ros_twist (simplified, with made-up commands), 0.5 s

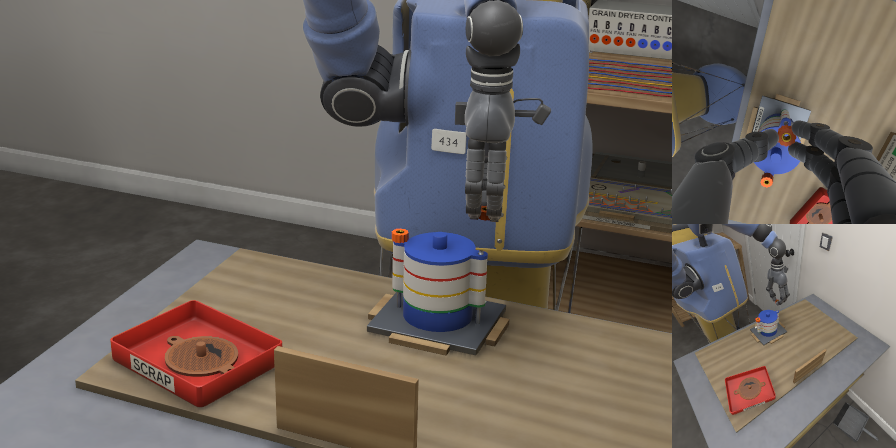R 571 40 230, 0 0 -100, 100 -1 0, 14, tips 0 -18 176, 15 19 178, -15 17 178. Base. Camera 2094 104 874, -90 -17 -41, -18 98 -1

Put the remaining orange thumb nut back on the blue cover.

twist: {linear: {x: -0.001, y: -0.008, z: -0.057}, angular: {x: -0.01, y: 0.00, z: 0.25}}
gripper: {position: 0.000}
thumb: {thumb_x: 0.000, thumb_y: 0.000, thumb_z: 0.000}
index: {index_x: 0.000, index_y: 0.000, index_z: 0.000}
middle: {middle_x: 0.000, middle_y: 0.000, middle_z: 0.000}
cmd_vel: {linear: {x: 0.000, y: 0.000}, angular: {z: 0.000}}
